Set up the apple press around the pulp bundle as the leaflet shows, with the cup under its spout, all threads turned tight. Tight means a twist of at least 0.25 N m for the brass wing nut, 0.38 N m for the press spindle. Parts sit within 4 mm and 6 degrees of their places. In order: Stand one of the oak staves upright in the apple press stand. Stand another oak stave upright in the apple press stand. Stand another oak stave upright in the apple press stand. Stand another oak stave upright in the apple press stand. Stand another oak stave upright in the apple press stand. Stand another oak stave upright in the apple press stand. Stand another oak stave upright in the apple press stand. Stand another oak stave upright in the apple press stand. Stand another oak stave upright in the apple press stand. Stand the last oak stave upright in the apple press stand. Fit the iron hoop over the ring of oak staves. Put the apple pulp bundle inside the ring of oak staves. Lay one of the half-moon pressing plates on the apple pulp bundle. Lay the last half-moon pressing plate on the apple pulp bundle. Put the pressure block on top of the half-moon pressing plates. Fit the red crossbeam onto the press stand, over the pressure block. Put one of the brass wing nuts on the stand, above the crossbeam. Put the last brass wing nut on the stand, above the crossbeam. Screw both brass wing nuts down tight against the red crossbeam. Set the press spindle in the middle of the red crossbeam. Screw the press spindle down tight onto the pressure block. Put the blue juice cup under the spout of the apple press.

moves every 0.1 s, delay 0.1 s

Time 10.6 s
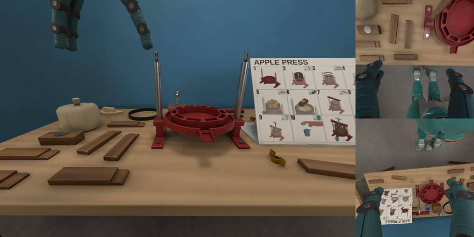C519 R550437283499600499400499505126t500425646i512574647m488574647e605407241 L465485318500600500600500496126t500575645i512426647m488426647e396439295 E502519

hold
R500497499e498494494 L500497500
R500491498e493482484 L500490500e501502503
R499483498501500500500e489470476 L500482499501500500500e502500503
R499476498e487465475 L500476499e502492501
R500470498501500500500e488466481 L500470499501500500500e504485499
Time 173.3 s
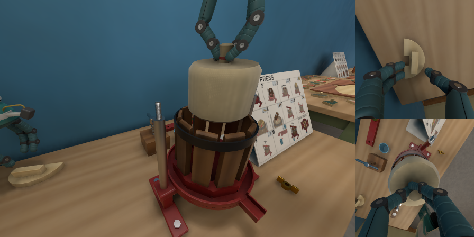C528 R520501315504600497586495449000t500487644i512495641m488510647e584446283 L387564318500600496520496402040t500529646i512472647m488472646e370480252 E500528

R499505499i500494497 L498528499500499500500
R500509499 L500522499
R500514499 L500513499
R500521500
R500526500
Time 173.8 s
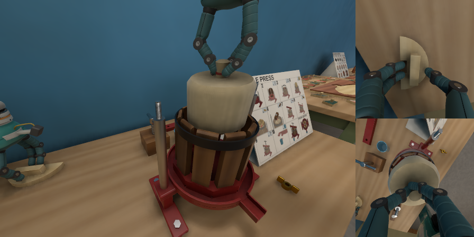C528 R519508315504600497586494449000t500487644i512495641m488510647e584449284 L387575318500600496521496402040t500529646i512472647m488472646e373487254 E500528

R500528499m500464475 L500500500
R500528499
R500528500
R500528500
R499528500
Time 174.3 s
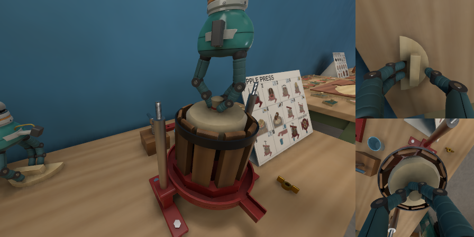C528 R519526315504600496586494449000t500486644i512495641m488510647e584458286 L387575318500600496521496402040t500529646i512472647m488472646e373487254 E500528

R500527499
R500519499
R500510499
R499503500i500495497m500464474
R501500500
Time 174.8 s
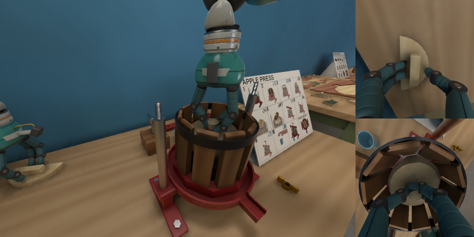C528 R519538315504600497586495449000t500486644i512495641m488510647e584466286 L387575318500600496521496402040t500529646i512472647m488472646e373487254 E500528

hold
hold
R502493500
R502487500
R501480500
R500476500
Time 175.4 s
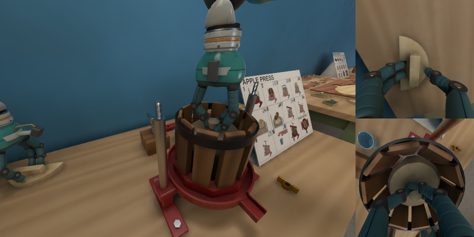C528 R519536315504600496586494449000t500486644i512495641m488510647e584465286 L387575318500600496520496402040t500529646i512472647m488472646e373487254 E500528

R500475500
R500475500
R499475500
R500475499e500485499
R500475499i500496498m500464474e500485498
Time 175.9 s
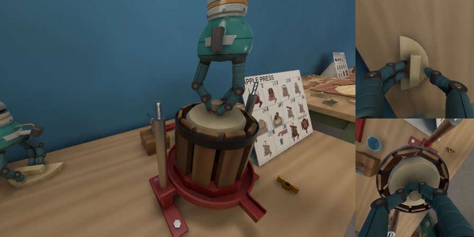C528 R519525315504600497586495449000t500486644i512495641m488510647e585459286 L387575318500600496520496402040t500529646i512472647m488472646e373487254 E500528

R500475500e499487498
R500475501e499487498
R500477500e499489498
R500476499e499488498
R499475499e499487498
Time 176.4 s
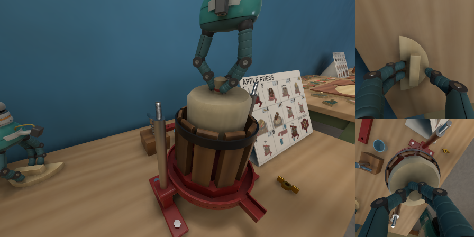C528 R520514315504600497586494449000t500486644i512495642m488510647e585453285 L387576318500600496521496402040t500529646i512472647m488472646e373488254 E500528

R499476500e498489499
R500476500e498489498
R500480500e499490498
R500487499e499493498
R500493499e499497500
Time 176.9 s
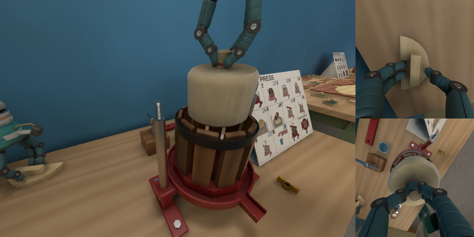C528 R519502315504600497586495449000t500486644i512495642m488510647e584447284 L387575318500600496520497402040t500529646i512472647m488472646e373487254 E500528

Re499497499
hold
hold
R499499500
R499501500
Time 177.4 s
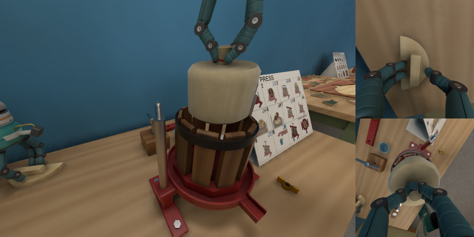C528 R519502315504600497586495449000t500486644i512495642m488510647e584447283 L387575318500600496521496402040t500529646i512472647m488472646e373488254 E500528

R499502500
R499503500
R500508499
R500513499
R500520500
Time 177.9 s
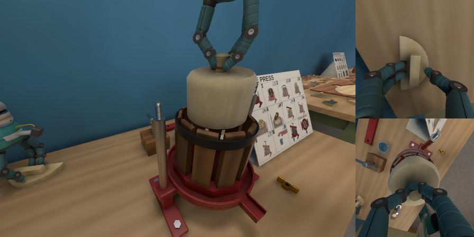C528 R519506315504600497586494449000t500486644i512495642m488510647e584449284 L387575318500600496520496402040t500529646i512472647m488472646e373488254 E500528

R500526500
R500529500i500497498m500463473
R500528499
R500527499
R499528499
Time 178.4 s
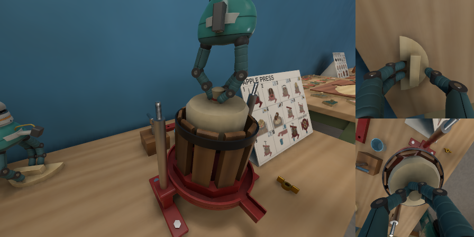C528 R519521315504600496586494449000t500486644i512495642m488510647e584457285 L387576318500600496520496402040t500529646i512472647m488472646e373488254 E500528

R499528499e499513502
R500526500e499512502
R500519500e499510501
R500511500e499506500
R500503499e499501500
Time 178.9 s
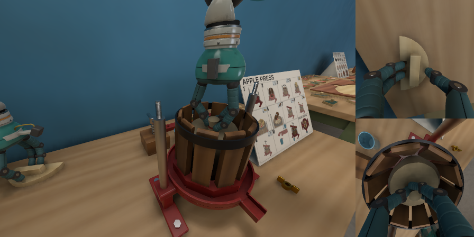C528 R519537315505600496586494449000t500486644i512495641m488510647e584465286 L387575318500600496520496402040t500529646i512472647m488472646e373487254 E500528

Ri500498499
hold
hold
R504501501 Lt500495500i500505500m500504500
R504503501i500499500 Lt500488500i500512500m500512500
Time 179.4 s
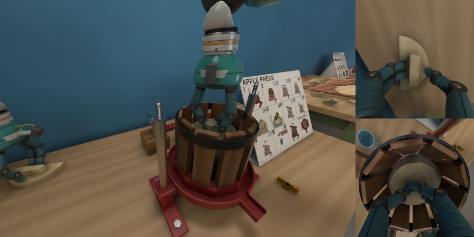C528 R519538315504600497586495449000t500486644i512495641m488510647e583465287 L387576318500600496520496402040t500529646i512472647m488472646e373488254 E500528

R505506502 Lt500488500i500513500
R507508503 Lt500488500i500513500m500512500
R508509503500500499500m500465475 Lt500496499i500503499m500502499
R509509503t500525487i500493495m500466477 Lt500486494i500511495m500510496
Rt500528484i500491493m500473487 Lt500475487i500519491m500518492
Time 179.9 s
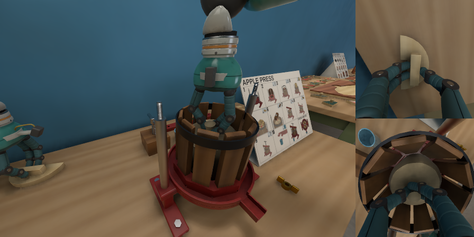C528 R518539315503600497586496450000t500486644i512494641m488509646e584466287 L387576318500600496521496402017t500517646i512483647m488483647e373488254 E500528

Lt500470482i500524488m500523489
Lt500471483
Lt500471483i500525488m500524489
hold
hold
L501498502
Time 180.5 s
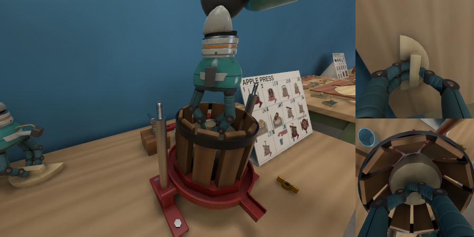C528 R518539315503600497586496450000t500487644i512493640m488510647e584466287 L387576318500600496520496402013t500515645i512485646m488484646e373488254 E500528

L501498503
L501498503
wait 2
R509506503
R509504503
R509502503499500499500
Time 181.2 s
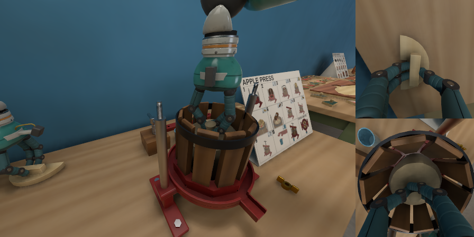C528 R518539315503600497586496450000t500487644i512493640m488510647e584466287 L387575318500600496520496402013t500515644i512485646m488484646e373488254 E500528

R509500504
R508501504497501501500 L501499501
R507502504496501503500
R507504504496501503500
R506505504496500502500
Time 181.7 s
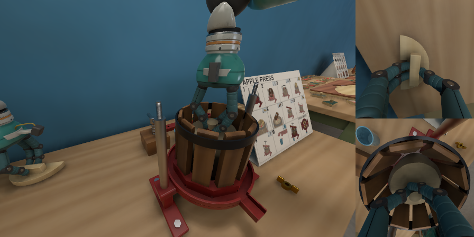C528 R519538315499600492586497450000t500487644i512493640m488511648e585467286 L387575319500600496520496402013t500515644i512485646m488484646e373487254 E500528

R507505503496500501500t500526485i500492495m500471484
R507505503497501501500
R507505503
hold
R507505502500500499500
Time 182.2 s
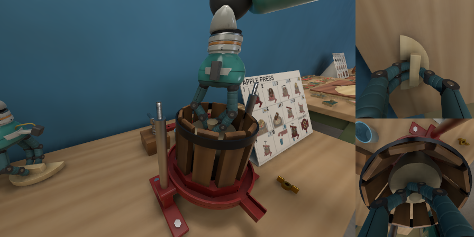C528 R519538316496599487586497450000t500487643i512493640m488511648e585468286 L387575319500600496520496402013t500515644i512485646m488484646e373487254 E500528

hold
hold
R507502502
R506499502
R505495502
R504491501
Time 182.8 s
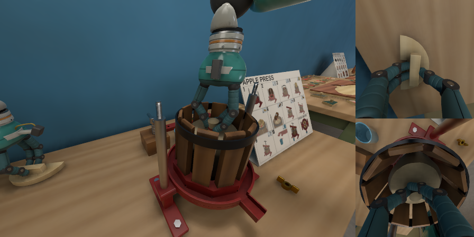C528 R519538316496599487586497450000t500487643i512493640m488511648e586468286 L387575319500600496520496402013t500515644i512485646m488484646e373487254 E500528

R503490500
R500491500m500469483
R499493500
hold
hold
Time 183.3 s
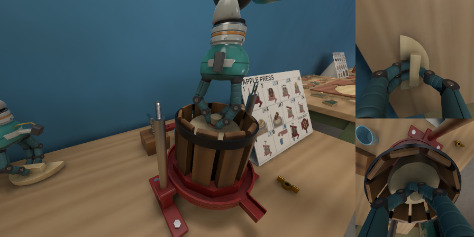C528 R520535316497599487586496449000t500488643i512494640m488512648e586466286 L387575319500600497521497402013t500515644i512485646m488484646e373487254 E500528

hold
hold
hold
R500498499
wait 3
R500497500498500500500
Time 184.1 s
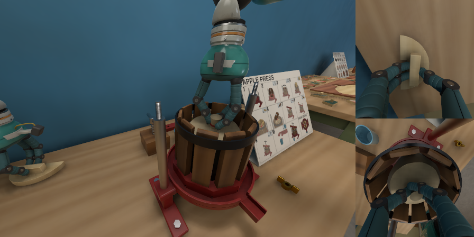C528 R520535316497599487586496450000t500488643i512494640m488512648e586466285 L387575319500600496521496402013t500515644i512485646m488484646e373487254 E500528

R499497501496500499500
R498498501495500499500
R498498501496500499500t500525486m500468482
R499499500497500499500
R500500499
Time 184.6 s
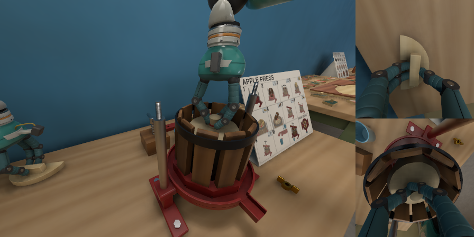C528 R520536316498598481586492450000t500488643i512494640m488511648e583467287 L387575319500600496521496402013t500515644i512485646m488484646e373487254 E500528

R500503500
R500505500
R500506500
R501507500
R503508501
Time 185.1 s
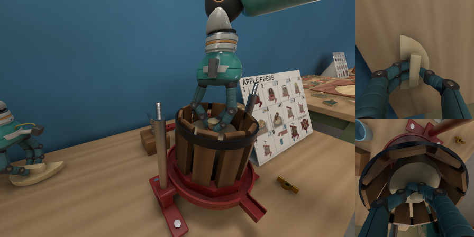C528 R519538316498598480586491450000t500488643i512493640m488511648e582469287 L387575319500600496521496402013t500515644i512485646m488484646e373487254 E500528

R505509502
hold
hold
R508506503
hold
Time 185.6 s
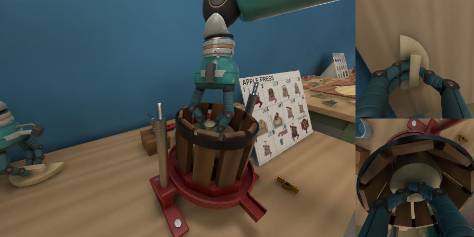C528 R518540316498598480586492450000t500488643i512493640m488511648e581470287 L387575318500600496520496402013t500515644i512485646m488484646e374488254 E500528

hold
R509503503
R509500503
R509499503
R508499503t500525487i500492495m500467481
R507500503
R507500504
